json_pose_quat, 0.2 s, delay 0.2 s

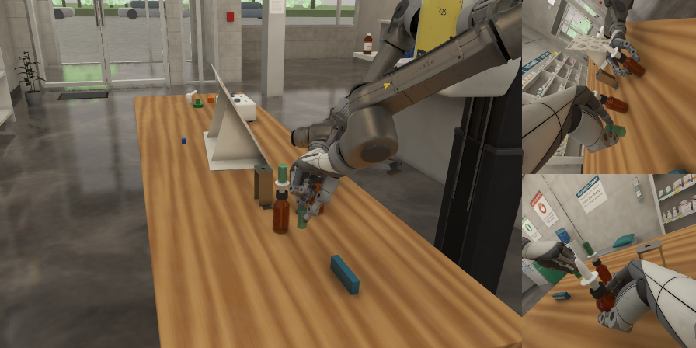R 494 243 54, -17 86 -47, 98 19 0, 31, tips 14 25 134, 25 71 135, 6 74 135, -11 72 131. L 567 420 96, 36 4 -93, -27 96 -7, 5, tips 16 -35 134, 17 -66 136, 7 -47 71, -11 -44 62. Base. Camera 751 1196 500, -11 -92 -38, -99 12 1
{"right": {"position": [0.494, 0.243, 0.054], "rotation": [0.395, -0.547, -0.662, -0.326], "gripper": 0.031, "thumb": [0.014, 0.025, 0.134], "index": [0.025, 0.071, 0.135], "middle": [0.006, 0.074, 0.135], "ring": [-0.011, 0.072, 0.131]}, "left": {"position": [0.567, 0.420, 0.096], "rotation": [0.182, -0.141, 0.973, -0.008], "gripper": 0.005, "thumb": [0.016, -0.035, 0.134], "index": [0.017, -0.066, 0.136], "middle": [0.007, -0.047, 0.071], "ring": [-0.011, -0.044, 0.062]}, "base": [0.000, 0.000, 0.000]}

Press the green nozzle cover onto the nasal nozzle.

{"right": {"position": [0.494, 0.243, 0.050], "rotation": [0.396, -0.548, -0.661, -0.325], "gripper": 0.016, "thumb": [0.017, 0.058, 0.123], "index": [0.024, 0.055, 0.130], "middle": [0.006, 0.063, 0.131], "ring": [-0.010, 0.068, 0.130]}, "left": {"position": [0.539, 0.352, 0.161], "rotation": [0.179, -0.046, 0.983, -0.023], "gripper": 0.000, "thumb": [0.018, -0.049, 0.130], "index": [0.019, -0.053, 0.131], "middle": [0.007, -0.048, 0.068], "ring": [-0.012, -0.047, 0.060]}}
